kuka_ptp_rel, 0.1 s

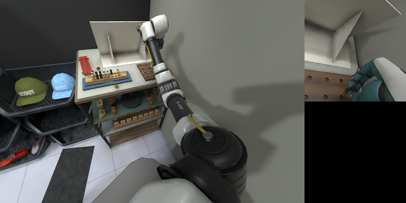R joints 63 38 73 5 -96 27, 570 -591 130, 4 -4 -100, 65 -76 5, 4, tips 16 38 125, 24 57 125, 7 56 126, -10 41 60, -22 41 54. Torso joints 244. Base. Head -46 45. Camera 109 -64 456, 40 -51 -76, -71 -70 9

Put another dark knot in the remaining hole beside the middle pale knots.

PTP_REL {A1 -0.57, A2 -1.90, A3 2.68, A4 -0.30, A5 -1.56, A6 -0.42}
GRIP(0.0)
SET_thumb({thumb_x -1.4, thumb_y 0.8, thumb_z 0.1})
